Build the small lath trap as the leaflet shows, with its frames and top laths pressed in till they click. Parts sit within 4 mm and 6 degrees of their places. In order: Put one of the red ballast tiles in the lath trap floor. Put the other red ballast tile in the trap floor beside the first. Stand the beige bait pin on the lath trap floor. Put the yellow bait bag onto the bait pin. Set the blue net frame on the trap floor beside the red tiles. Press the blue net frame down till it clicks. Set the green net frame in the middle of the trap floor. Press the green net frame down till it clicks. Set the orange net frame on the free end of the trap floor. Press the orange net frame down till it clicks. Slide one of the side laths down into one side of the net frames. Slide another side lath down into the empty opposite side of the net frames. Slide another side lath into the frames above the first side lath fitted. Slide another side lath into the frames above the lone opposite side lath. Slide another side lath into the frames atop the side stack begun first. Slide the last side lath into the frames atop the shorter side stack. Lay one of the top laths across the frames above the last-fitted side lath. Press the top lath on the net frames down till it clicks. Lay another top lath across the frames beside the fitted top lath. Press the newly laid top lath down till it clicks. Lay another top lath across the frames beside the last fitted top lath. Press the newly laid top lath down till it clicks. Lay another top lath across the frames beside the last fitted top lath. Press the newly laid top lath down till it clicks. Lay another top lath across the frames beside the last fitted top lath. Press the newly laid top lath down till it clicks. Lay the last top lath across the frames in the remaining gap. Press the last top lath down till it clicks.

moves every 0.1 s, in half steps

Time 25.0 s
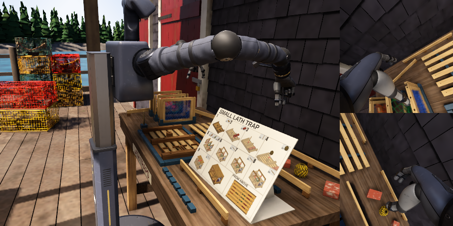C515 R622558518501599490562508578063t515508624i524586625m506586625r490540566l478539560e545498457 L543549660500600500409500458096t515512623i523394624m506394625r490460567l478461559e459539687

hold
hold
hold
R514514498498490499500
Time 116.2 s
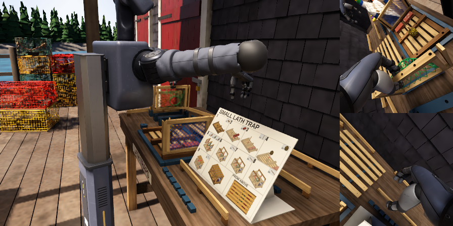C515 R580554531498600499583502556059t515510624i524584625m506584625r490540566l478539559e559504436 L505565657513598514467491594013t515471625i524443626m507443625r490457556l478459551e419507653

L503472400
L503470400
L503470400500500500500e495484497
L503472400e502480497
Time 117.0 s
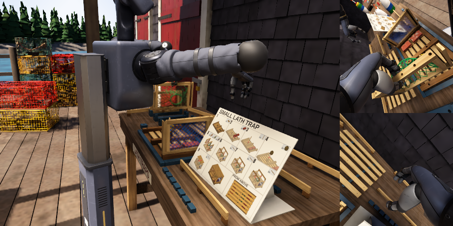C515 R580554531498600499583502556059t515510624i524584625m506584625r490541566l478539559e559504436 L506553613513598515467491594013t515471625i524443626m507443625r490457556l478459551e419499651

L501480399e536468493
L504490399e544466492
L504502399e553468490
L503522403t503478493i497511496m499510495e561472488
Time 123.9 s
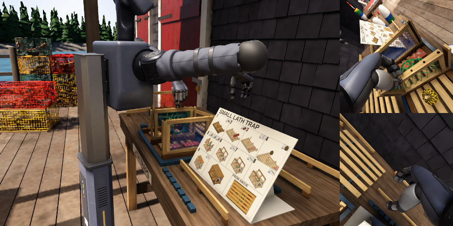C515 R580554531498600499583502556059t515510624i524584625m506584625r490540566l478539559e559504436 L511576575501600501469499595004t515462625i524443626m507444626r490460566l479461559e450501648

L508500503497498505500t500494500i500506500m500506500
L500500500i500506500m500505500
L497506501t500494498i499502499m499502499
L499514502t501490497i499504498m499504498r500500498l500499498
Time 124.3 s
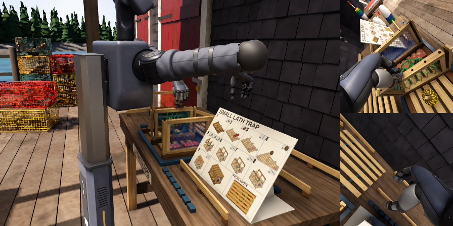C515 R580554531498600499583502556059t515510624i524584625m506584625r490541566l478539559e559504436 L512577576500600500469500595000t515457625i524448626m506448626r490460566l479461559e451502648

L502518501t501492497r500500497l501500497
L500520500t501492498r500500497
L498526499t500491498r500500497l500500498
L499532502
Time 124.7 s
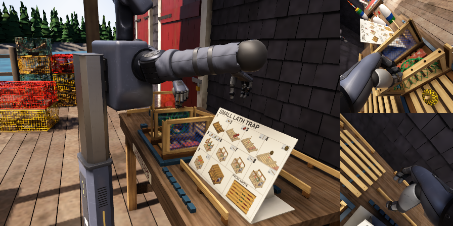C515 R579554531499600499583501556059t515510624i524584625m506584625r490540566l478539559e559504436 L512577575501600501468500595000t515457625i524448625m506449625r490460562l479461556e451503648

Lr500499498l500499499
Lt501492497l500499499
hold
hold
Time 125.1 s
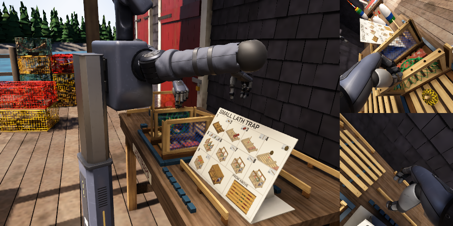C515 R579554531499600499583502556059t515510624i524584625m506584625r490540566l478539559e559504436 L512577576501600501468499595000t515457625i524448625m506449625r490459561l479460555e451503648

L500516500
L501502503t500495498i499502500m500502499r500500501l500501501
L498488518499494502500t500506500i501493501m500493500r500500502l500500502
L494478537497486501500t500520500i501483501m500483500r499499503l500500502e457488510
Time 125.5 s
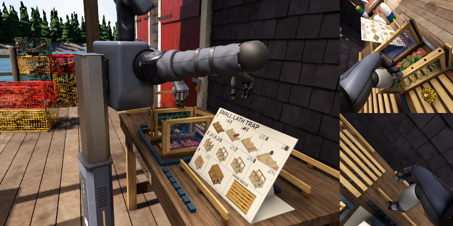C515 R580555531498600499583502556059t515510624i524584625m506584625r490541566l478539559e559505436 L512576578500600501466499594000t515459625i524445626m506445625r490459562l478460556e449503649

L489482563497476501500m500483500r500500502l500500502
L486494585499468502500i499488499m500488500r500500502l500500502
L486500595499464502500
L490500597499464502500r500501501e423506506
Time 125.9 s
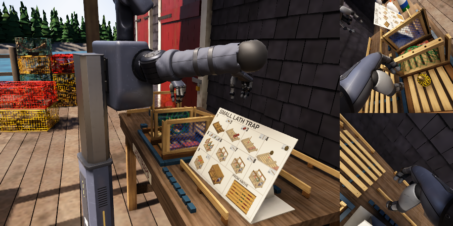C515 R579554531499600499583502556059t515510624i524584625m506584625r490540566l478539559e559504436 L509574597499600499444501583031t515476625i524430625m506430625r490459565l478460558e433503652

L490500597499464504500t500501500r500501501l501501501
L489500594499464504500
L487500593499464502500
L485502596499464502500
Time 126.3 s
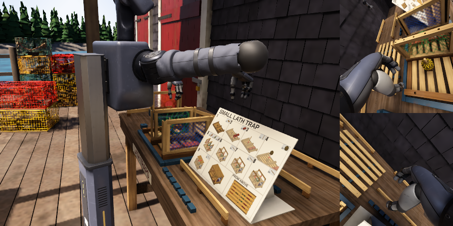C515 R580554531498600499583502556059t515510624i524584625m506584625r490540566l478539559e559504436 L506574618498600497423500564032t515476625i524429625m506429625r490460566l479461559e417506652

L487502597499466502500e453508495
L489500594499466502500e458504493
L490500593499464502500e466506494
L490500590499464502500
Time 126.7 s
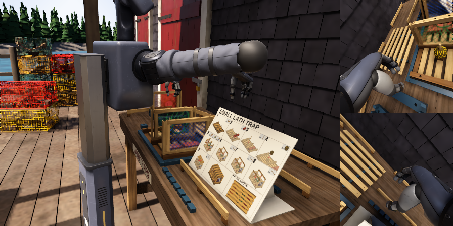C515 R580554531498600499583502556059t515510624i524584625m506584625r490541566l478539559e559505436 L504574639497600494409500541032t515476625i524429625m506429625r490460566l479461559e408508651

L490498583499464502500
L490500575497464501500
L491500566497464501500
L491500559499464502500
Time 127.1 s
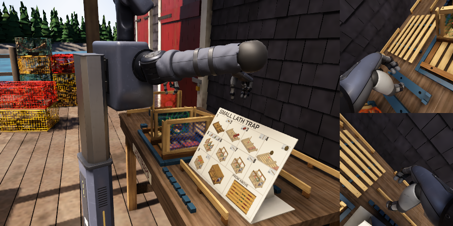C515 R580554531498600499583502556059t515510624i524584625m506584625r490540566l478539559e559505436 L502574655499600491401500514032t515476625i524429625m506429625r490460566l479461559e403510650

L494500552500464500500
L495500547498464499500
L492500543497466501500
L493500542497466501500
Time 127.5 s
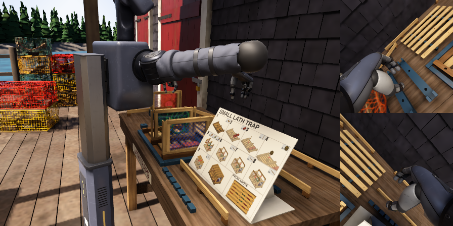C515 R580554531498600499583502556059t515510624i524584625m506584625r490540566l478539559e559505436 L500574665501599489401500487032t515476625i524429625m506429625r490460566l479461559e401511649

L495502540498464499500
L494502537498464499500e491514499
L494500537498464499500e494508498
L493500539498464499500e500500500
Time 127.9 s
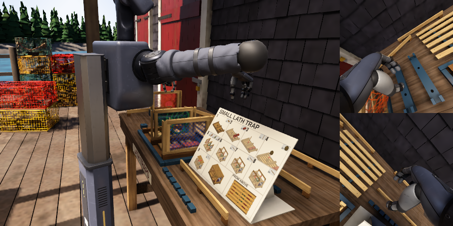C515 R580554531498600499583502556059t515510624i524584625m506584625r490540566l478539559e559504436 L499574674505599488408500461032t515476625i524429625m506429625r490460566l479461559e399512649

L496498538498464499500
L494500537498464499500
L494500537498464499500
L493500539498464499500
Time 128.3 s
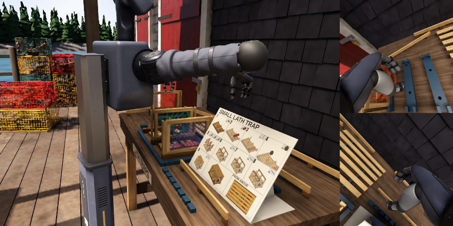C515 R580554531498600499583502556059t515510624i524584625m506584625r490541566l478539559e559504436 L498574682509599489422500437032t515476625i524429625m506429625r490460566l479461559e399512649

L494500537498464499500
L494500537498464499500
L496500538498464499500
L496500538499464497500
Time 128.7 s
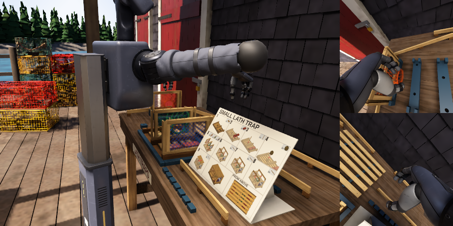C515 R580554531498600499583502556059t515510624i524584625m506584625r490540566l478539559e559504436 L497574691513599490442500418032t515476625i524429625m506429625r490460566l479461559e401511649

L494500537499464497500
L494500537499464497500
L494500537499464497500
L493500539499464497500
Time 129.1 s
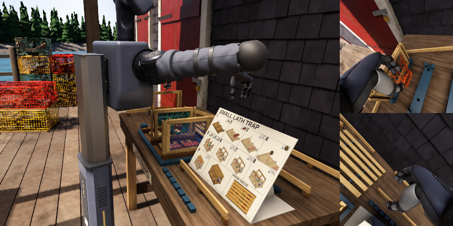C515 R580554531498600499583502556059t515510624i524584625m506584625r490541566l478539559e559504436 L496574699518598494467500406032t515476625i524429625m506429625r490460566l479461559e404511650

L494500537499464497500e527490506
L494502537499464497500
L494500537501464498500
L494502537501464498500
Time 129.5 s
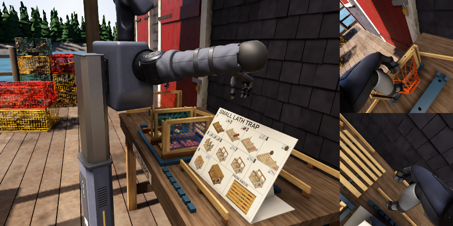C515 R580554531498600499583502556059t515510624i524584625m506584625r490540566l478539559e559505436 L495575708521598499494500400032t515476625i524429625m506429625r490460566l479461559e410510651

L494502537499466497500
L495506535499464497500
L495508535501464498500
L495508535501466498500
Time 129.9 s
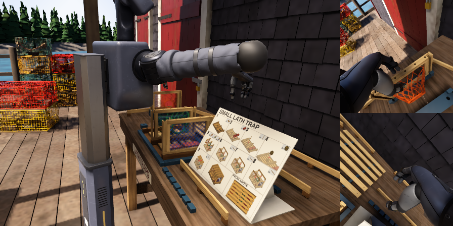C515 R580554531499600499583502556059t515510624i524584625m506584625r490540566l478539559e559505436 L494576716522597505521500402032t515476625i524429625m506429625r490460566l479461559e417510653

L497514529501472498500
L497516522501478498500e532500503
L497510512
hold
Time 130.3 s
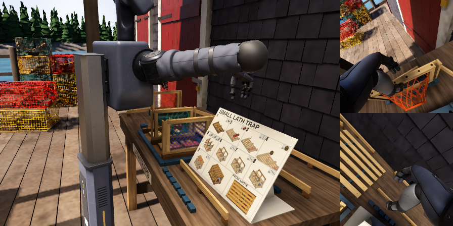C515 R580554531498600499583502556059t515510624i524584625m506584625r490540566l478539559e559504436 L493579721523597508533500406032t515476625i524429625m506429625r490460566l479461559e423510653

L498500499
hold
L500504500
L500520500
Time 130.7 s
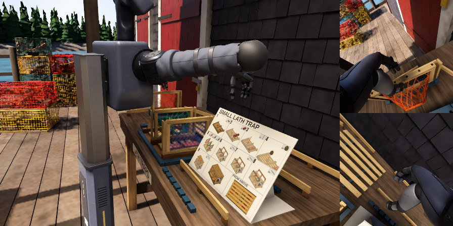C515 R580554531498600499583502556059t515510624i524584625m506584625r490540566l478539559e559504436 L493579721523597508533500406032t515476625i524429625m506429625r490460566l479461559e423510653

L501536498
L500538500
L502530501
L501516498
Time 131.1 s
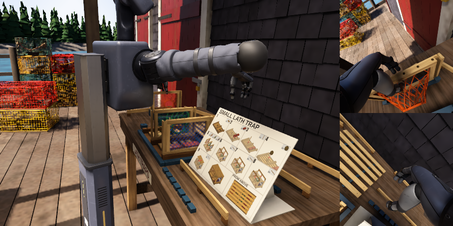C515 R580554531498600499583502556059t515510624i524584625m506584625r490540566l478539559e559504436 L493587721523597508533500406032t515476625i524429625m506429625r490460566l479461559e425513653

hold
hold
Lt500495500i500503500m500504500
Lt500494500i500504500m500505500
Lt500494500i500504500m500505500
